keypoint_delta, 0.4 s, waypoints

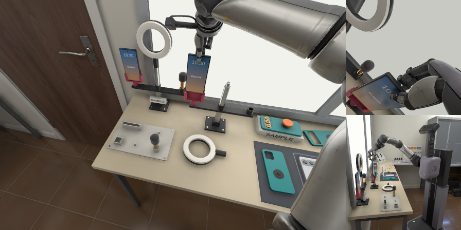R 84 245 464, 1 100 0, 20 0 98, 4, tips 13 30 105, 20 46 105, 5 46 106, -9 36 47. Base. Head -10 48. Camera 1360, 0 74 67, 100 0 0

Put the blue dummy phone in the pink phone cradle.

R500504502503501507500500498t501515495i499493498m500493497r500500500 B500500500 E501500
